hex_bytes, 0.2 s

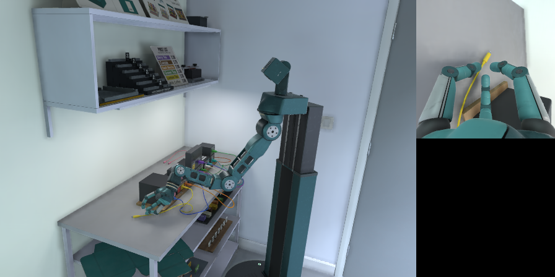R -271 784 1311, -76 65 -6, -39 -38 84, 20, tips 0 -18 152, 16 9 152, -16 9 152. Base. Camera 1671, 1 30 95, 100 -4 0

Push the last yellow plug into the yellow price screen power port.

7FC805806800800800DD0800800800800800800800800800800800800
